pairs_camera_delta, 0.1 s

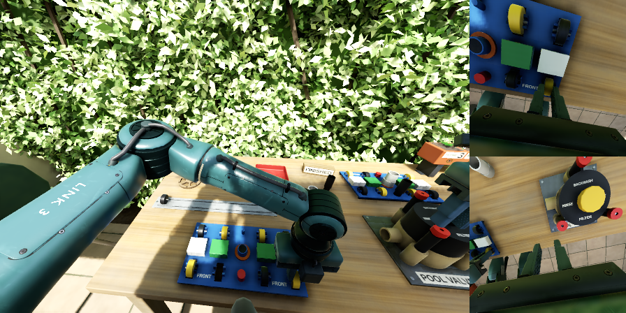R 419 123 304, 0 85 53, 100 5 -7, 26. L 140 268 357, 2 85 52, 100 3 -9, 15. Base. Camera 462, 0 -85 -53

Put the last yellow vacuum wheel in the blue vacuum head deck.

R: position x=+0 y=+0 z=+0 | L: position x=+0 y=+8 z=+5 rotation rx=+0.1 ry=+0.1 rz=+0.0 grip=-15 | base forward=+0 left=+0 turn_left=+0.0
